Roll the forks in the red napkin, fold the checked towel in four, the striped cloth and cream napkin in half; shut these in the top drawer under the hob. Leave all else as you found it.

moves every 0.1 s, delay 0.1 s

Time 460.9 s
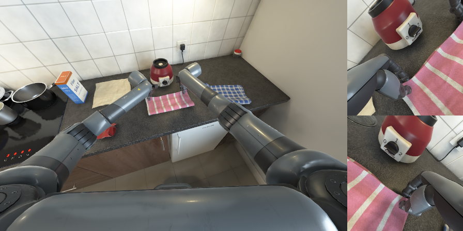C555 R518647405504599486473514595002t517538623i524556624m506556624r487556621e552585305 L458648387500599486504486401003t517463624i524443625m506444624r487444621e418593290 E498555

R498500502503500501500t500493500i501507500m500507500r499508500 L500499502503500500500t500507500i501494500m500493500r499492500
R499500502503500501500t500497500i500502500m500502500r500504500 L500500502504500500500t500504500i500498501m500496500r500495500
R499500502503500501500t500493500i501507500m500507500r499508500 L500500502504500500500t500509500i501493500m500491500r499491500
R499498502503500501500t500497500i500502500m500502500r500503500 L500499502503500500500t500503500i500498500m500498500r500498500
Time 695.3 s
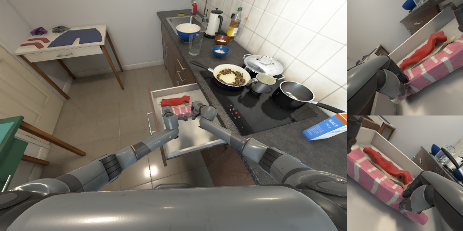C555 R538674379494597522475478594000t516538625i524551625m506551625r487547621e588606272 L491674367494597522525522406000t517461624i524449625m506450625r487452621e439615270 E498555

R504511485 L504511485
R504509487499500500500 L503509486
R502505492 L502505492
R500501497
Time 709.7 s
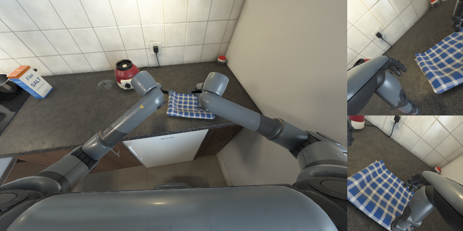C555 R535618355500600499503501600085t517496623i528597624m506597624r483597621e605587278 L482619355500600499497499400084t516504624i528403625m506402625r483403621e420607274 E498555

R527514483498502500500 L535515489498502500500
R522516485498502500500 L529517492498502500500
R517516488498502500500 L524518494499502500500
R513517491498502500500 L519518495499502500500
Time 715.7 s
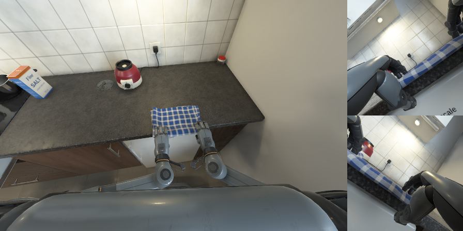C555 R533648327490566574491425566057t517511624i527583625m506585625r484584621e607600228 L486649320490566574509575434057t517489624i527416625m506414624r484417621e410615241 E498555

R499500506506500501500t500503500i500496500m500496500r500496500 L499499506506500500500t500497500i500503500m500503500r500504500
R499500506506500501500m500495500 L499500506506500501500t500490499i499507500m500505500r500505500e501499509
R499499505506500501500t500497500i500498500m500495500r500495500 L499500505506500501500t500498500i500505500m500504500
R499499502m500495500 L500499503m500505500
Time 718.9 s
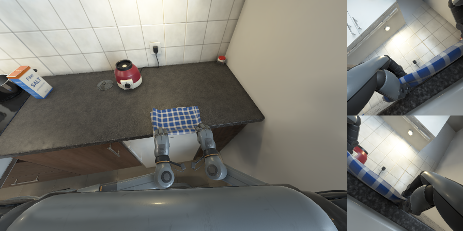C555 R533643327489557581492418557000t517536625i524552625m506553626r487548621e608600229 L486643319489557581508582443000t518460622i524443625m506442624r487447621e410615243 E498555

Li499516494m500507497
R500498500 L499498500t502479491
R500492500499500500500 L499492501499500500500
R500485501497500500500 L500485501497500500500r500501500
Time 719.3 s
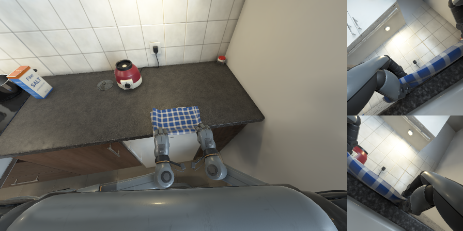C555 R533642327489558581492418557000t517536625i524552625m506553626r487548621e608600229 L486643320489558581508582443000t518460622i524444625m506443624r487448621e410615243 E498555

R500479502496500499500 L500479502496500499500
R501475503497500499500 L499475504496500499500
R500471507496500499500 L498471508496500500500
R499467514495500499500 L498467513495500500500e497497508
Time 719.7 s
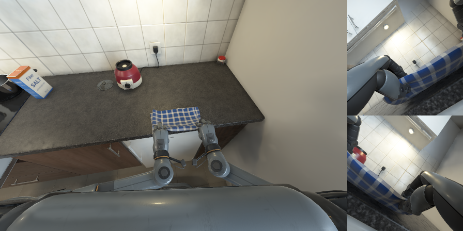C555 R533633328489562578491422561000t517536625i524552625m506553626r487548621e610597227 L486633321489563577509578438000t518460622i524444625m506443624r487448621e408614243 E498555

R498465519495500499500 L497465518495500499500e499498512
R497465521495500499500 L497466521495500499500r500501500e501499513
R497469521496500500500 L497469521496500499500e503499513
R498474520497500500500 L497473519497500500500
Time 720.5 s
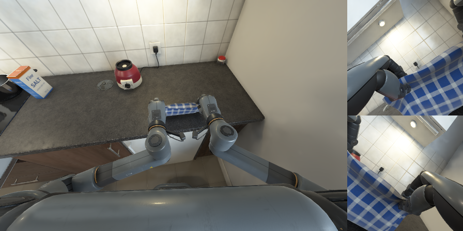C555 R531608344490572569490430571000t517536625i524552625m506553626r487548621e610598239 L484609337490572569510570429000t518460622i524444625m506443624r487449621e410613252 E498555

R498476518498500499500 L497476518
R498475517499500499500 L497475517499500500500e505496519
R498474517499500500500 L497474516e505495521
R498476515499500500500 L498475514499500500500
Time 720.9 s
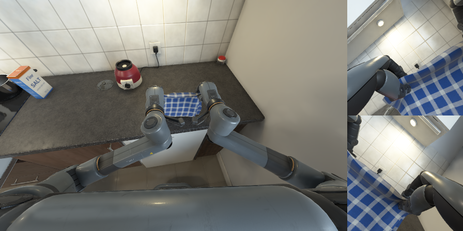C555 R530597352490574567490432573000t517536625i524552625m506553626r487548621e610597250 L482598345491574567510567427000t518460622i524444625m506443624r487449621e412612260 E498555

R499485509 L499485508
R500495502
L499499499
hold
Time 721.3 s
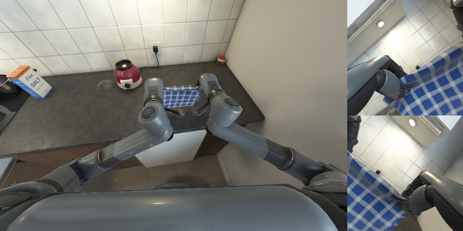C555 R529592355491574566490433574000t517536625i524552625m506553626r487548621e609595257 L482593348491575566510567426000t518460622i524444625m506443624r487449621e414611264 E498555

hold
hold
hold
hold
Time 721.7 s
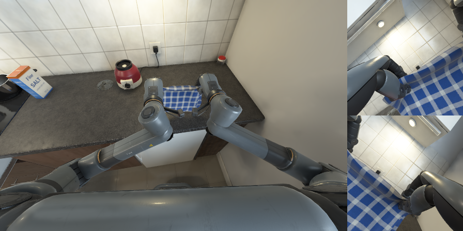C555 R529592355491574566490433573000t517536625i524552625m506553626r487548621e609596256 L482593348491574566510567426000t518460622i524444625m506443624r487449621e414611264 E498555

hold
hold
hold
hold
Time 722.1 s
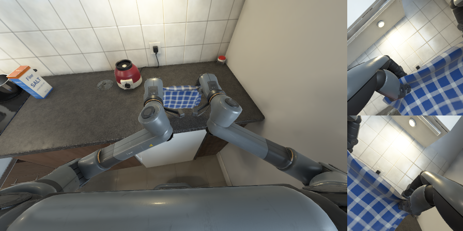C555 R529592355491574566490433573000t517536625i524552625m506553626r487548621e609596257 L482593348491574566510567426000t518460622i524444625m506443624r487449621e414611265 E498555

hold
hold
hold
hold
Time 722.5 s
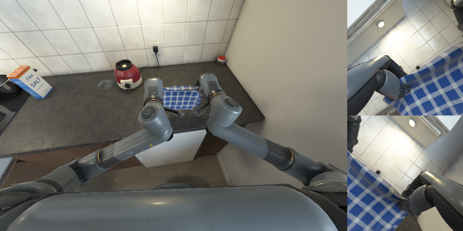C555 R529592355491574566490433573000t517536625i524552625m506553626r487548621e609596257 L482593348491574566510567426000t518460622i524444625m506443624r487449621e414611265 E498555

hold
hold
L500500500
hold
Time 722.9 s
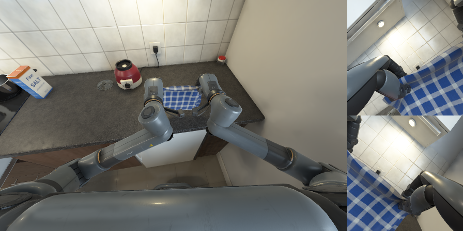C555 R529592355491574566490433573000t517536625i524552625m506553626r487548621e609596257 L482593348491574566510567426000t518460622i524444625m506443624r487449621e414611264 E498555

hold
hold
hold
hold
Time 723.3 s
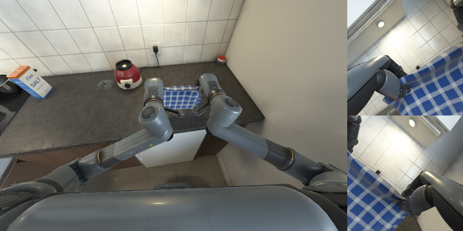C555 R529592355491574566490433573000t517536625i524552625m506553626r487548621e609596257 L482593348491574566510567426000t518460622i524444625m506443624r487449621e414611265 E498555

hold
hold
hold
hold
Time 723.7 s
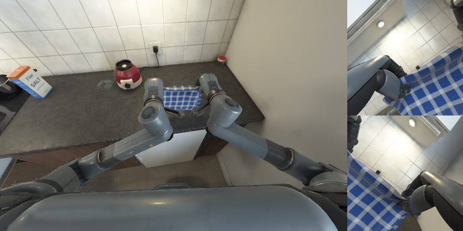C555 R529592355491574566490433573000t517536625i524552625m506553626r487548621e609596257 L482593348491574566510567426000t518460622i524444625m506443624r487449621e414611265 E498555

hold
hold
hold
B500500503
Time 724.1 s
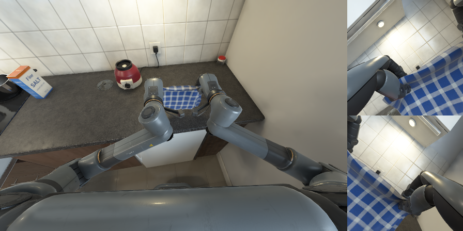C555 R529592355491574566490433573000t517536625i524552625m506553626r487548621e609596257 L482593348491574566510567426000t518460622i524444625m506443624r487449621e414611265 E498555

B500500507
B500500514
B500500520
R499500500 L498500500 B500500526
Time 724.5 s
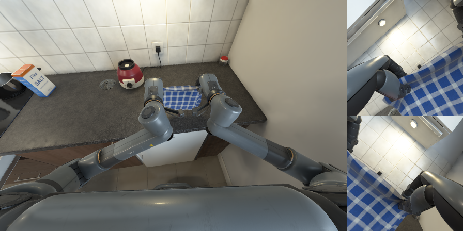C555 R529592355491574566490433573000t517536625i524552625m506553626r487548621e609596256 L482593348491574566510567426000t518460622i524444625m506443624r487449621e415611265 E498555

B500500531
B500500537
B500500542
R499500500 B500500546
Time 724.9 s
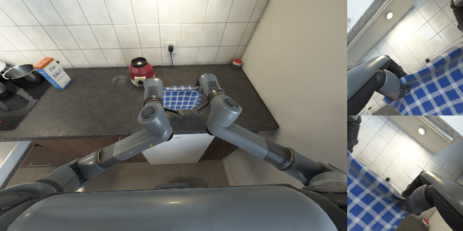C555 R529592355491574566490433573000t517536625i524552625m506553626r487548621e610596255 L482593348491574566510567426000t518460622i524444625m506443624r487449621e415611266 E498555

Re502496502 B500500550
B500500555
L499500499 B500500560
B500500564
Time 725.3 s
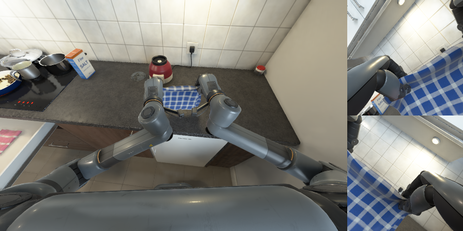C555 R529592355491574566490433573000t517536625i524552625m506553626r487548621e609595257 L482593348491574566510567426000t518460622i524444625m506443624r487449621e414611264 E498555

B500500567
B500500571
B500500574
B500500578
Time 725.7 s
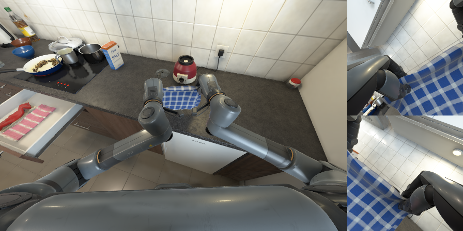C555 R529592355491574566490433573000t517536625i524552625m506553626r487548621e610595254 L482593348491574566510567426000t517460622i524444625m506443624r487449621e415611266 E498555

R499499500 B500500580
B500500582
B500500583
L499500500 B500500584
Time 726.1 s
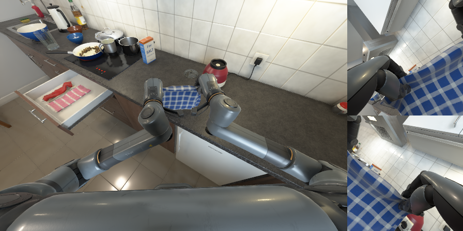C555 R529592355491574566490433574000t517536625i524552625m506553626r487548621e610595254 L482593348491574566510567426000t517460622i524444625m506443624r487449621e415611267 E498555

B500500586
B500500587
B500500586
B500500586
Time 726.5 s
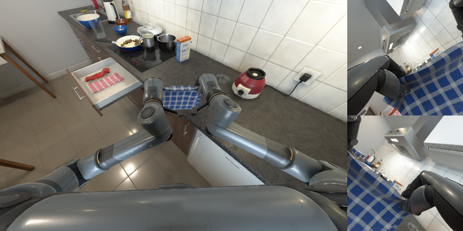C555 R529592355491574566490433574000t517536625i524552625m506553626r487548621e610595254 L482593348491574566510567426000t517460622i524444625m506443624r487449621e415611267 E498555

B500500585
L500499499 B500500584
B500500582
Lm500507497 B500500581
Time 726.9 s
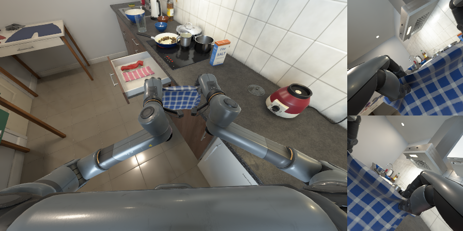C555 R529592355491574566490433573000t517536625i524552625m506553626r487548621e609595257 L482593348491574566510567426000t517460622i524444625m506443624r487449621e414611264 E498555

B500500578
Li499516493 B500500576
Lt503478490 B500500572
B500500569
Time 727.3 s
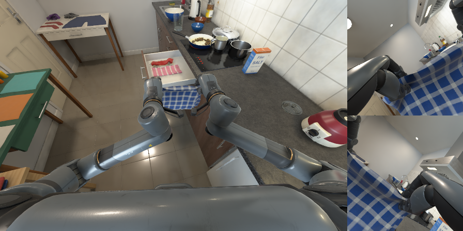C555 R529592355491574566490433573000t517536625i524552625m506553626r487548621e610595254 L482593348491574566510567426000t517460622i524444625m506443624r487449621e415611266 E498555

R501500499 B500500565
B500500562
B500500557
B500500552
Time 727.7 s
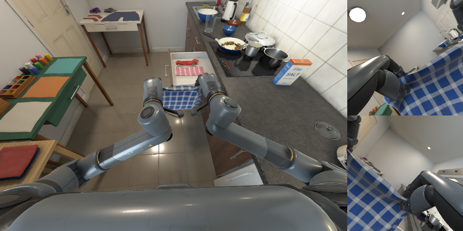C555 R529592355491574566490433573000t517536625i524552625m506553626r487548621e610595255 L482593348491574566510567426000t516460622i524444625m506442624r487449621e415611266 E498555

L501500500 B500500547
B500500543
B500500538
B500500532
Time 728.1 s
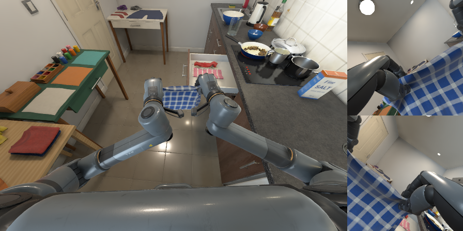C555 R529592355491574566490433573000t517536625i524552625m506553626r487548621e609595257 L482593348491574566510567426000t516460622i524444625m506442624r487449621e414611264 E498555

R501499499 B500500526
B500500521
R501500500 B500500515
R502500500 L501500500 B500500510
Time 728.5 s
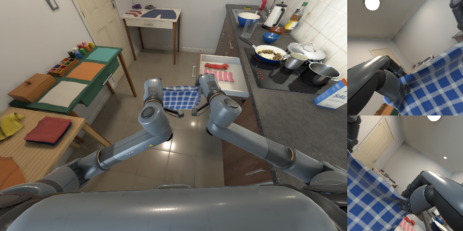C555 R529592355491574566490433573000t517536625i524552625m506553626r487548621e610595257 L482593348491574566510567426000t516460622i524444625m506442624r487449621e414611264 E498555

hold
B504500499
B511500494
L500500501 B520499488
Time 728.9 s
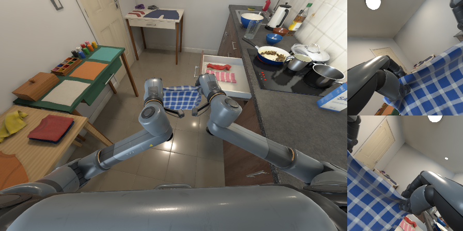C555 R529592355491574567490433573000t517536625i524552625m506553626r487548621e610595257 L482593348491574566510567427000t516460622i524444625m506442624r487449621e414611264 E498555

B529499483
B537499481
B544499479
B550499475
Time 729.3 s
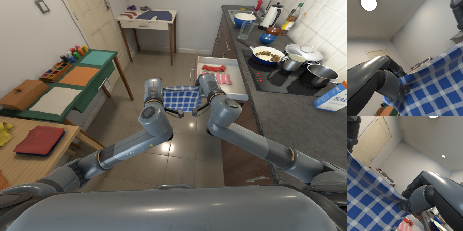C555 R529592355491574567490433573000t517536625i524552625m506553626r487548621e609595256 L482593348491574566510567426000t516460622i524444625m506442624r487449621e414611262 E498555

B556498471
B560498469
L501501502 B564498467
B567498467
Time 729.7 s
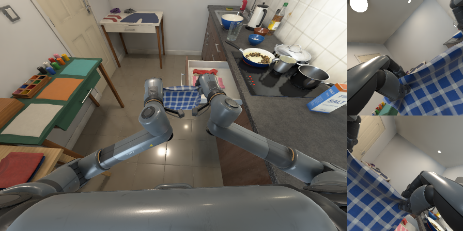C555 R529592355491574566490433573000t517536625i524552625m506553626r487548621e610595255 L482593348491574566510567426000t516460622i524444625m506442624r487449621e414611260 E498555

B569497464
R501500500 B569497464
B569497466
B567498468
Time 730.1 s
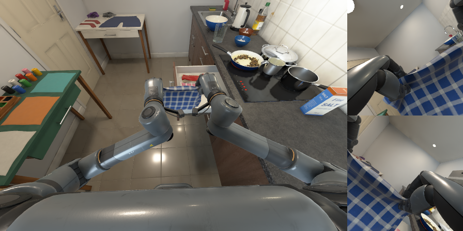C555 R529592355491574566490433573000t517536625i524552625m506553626r487548621e610595254 L482593348491574566510567426000t516460622i524444625m506442624r487449621e414611259 E498555

B565498468
B561498469
B556498471
B550498475
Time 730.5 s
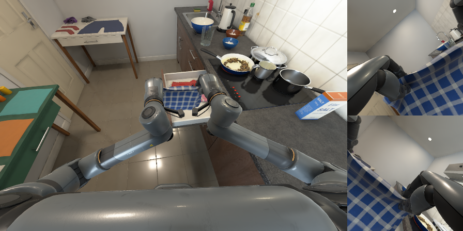C555 R529592355491574566490433574000t517536625i524552625m506553626r487548621e610595254 L482593348491575566510567426000t516460622i524444625m506442624r487449621e414611260 E498555

B544499478
R500499498 B537499482
R499499498 B529499486
B520499490
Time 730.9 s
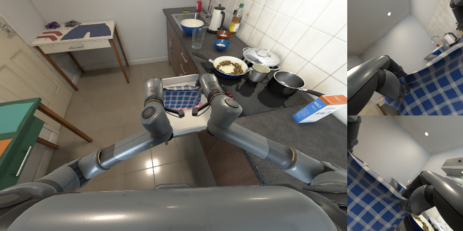C555 R529592355491574566490433574000t517536625i524552625m506553626r487548621e610595255 L482593348491575566510567426000t516460622i524444625m506442624r487449621e414611262 E498555

L499498497 B512499495
hold
hold
hold
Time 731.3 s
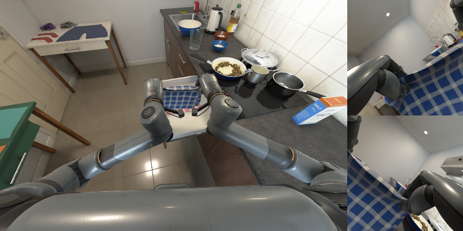C555 R529592355491574566490433574000t517536625i524552625m506553626r487548621e610595256 L482593348491574566510567426000t516460622i524444625m506442624r487449621e414611264 E498555

hold
hold
hold
hold
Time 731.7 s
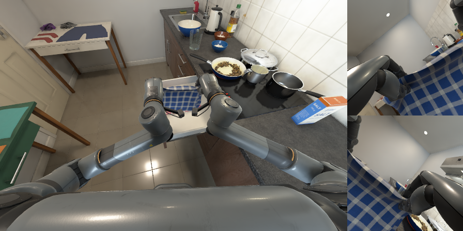C555 R529592355491574566490433573000t517536625i524552625m506553626r487548621e610595257 L482593348491574566510567426000t516460622i524444625m506442624r487449621e414611264 E498555

hold
hold
hold
B500500500
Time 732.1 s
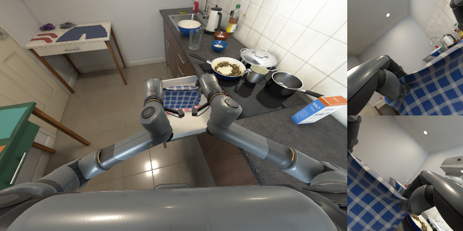C555 R529592355491574566490433573000t517536625i524552625m506553626r487548621e610595257 L482593348491574566510567426000t516460622i524444625m506442624r487449621e414611264 E498555

R500500500
hold
hold
hold
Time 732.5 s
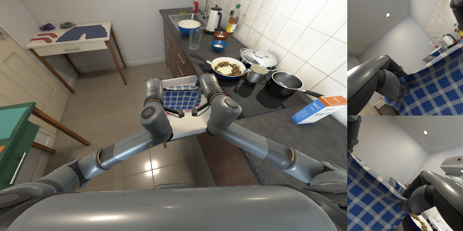C555 R529592355491574566490433573000t517536625i524552625m506553626r487548621e610595257 L482593348491574566510567426000t516460622i524444625m506442624r487449621e414611264 E498555

hold
hold
hold
hold
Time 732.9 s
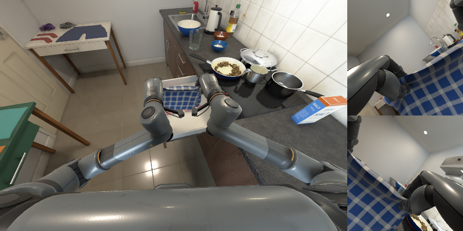C555 R529592355491574566490433573000t517536625i524552625m506553626r487548621e610595257 L482593348491574566510567426000t516460622i524444625m506442624r487449621e414611264 E498555

hold
hold
hold
hold
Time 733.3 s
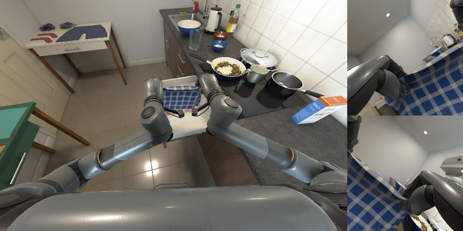C555 R529592355491574566490433573000t517536625i524552625m506553626r487548621e610595257 L482593348491574566510567426000t516460622i524444625m506442624r487449621e414611264 E498555

hold
hold
hold
hold
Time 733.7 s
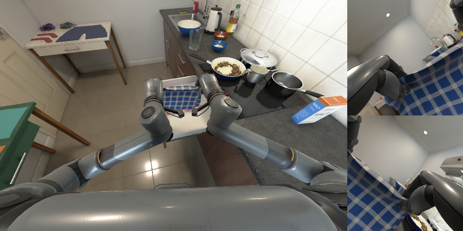C555 R529592355491574566490433573000t517536625i524552625m506553626r487548621e610595257 L482593348491574566510567426000t516460622i524444625m506442624r487449621e414611264 E498555

R510505520497499499500 L513504518497499499500
R521511540493497498500 L525509536493497499500
R526515548492496499500e509478518 L530512544492497499500
R525515547492497499500 L529514542492497498500
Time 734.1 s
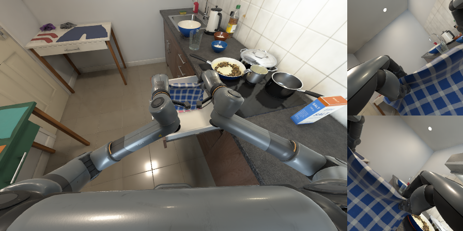C555 R535595366490578561486438577000t517536625i524552625m506553626r487548621e611592260 L489596358490579561513562422000t516460622i524444625m506442624r487449621e422611271 E498555

R521514541492497499500 L523514536492497498500e531491525
R516514536492496498500 L517515531492497498500e526489521
R512515533492496498500 L511516527493497498500e518488518
R510517531493497498500 L508518524493497498500e509486518
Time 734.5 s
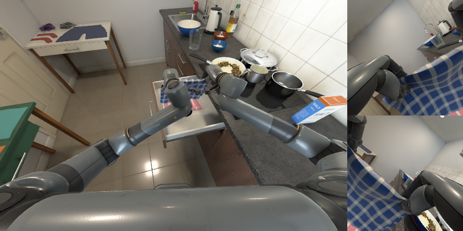C555 R543602383489585551481448583000t517536625i524552625m506553626r487548621e612584269 L498603373488586550519552416000t516460622i524444625m506442624r487449621e436607282 E498555

R505520525494498499500 L503520522494498498500e503489514
R499522519495500499500 L498520519495500498500
R496523515495500499500 L496522516496501499500
R496524513496500499500 L497523514496500499500e499494505
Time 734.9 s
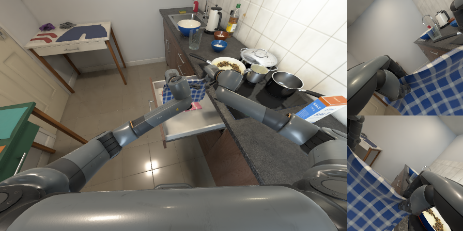C555 R544611392490590542479456587000t517536625i524552625m506553626r487548621e609581277 L499612381489590542521543412000t516460622i524444625m506442624r487449621e439603287 E498555

R497526513496500499500 L497526513496500498500e495491508
R497528512496500498500 L497528512496500498500e497495505
R496528510496500498500 L496530510495500499500e501500501
R497527507496500499500 L497527506496500499500
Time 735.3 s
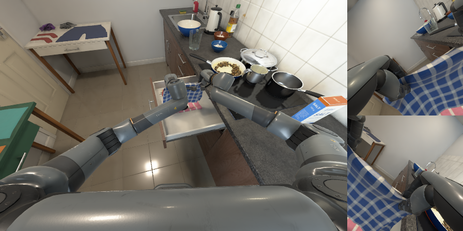C555 R543623398491593536478463590000t517536625i524552625m506553626r487548621e603584283 L497624387491593536522537410000t516460622i524444625m506442624r487449621e438600289 E498555

R498516503 L498516502498500499500
R499504500499500500500 L499505500
hold
hold
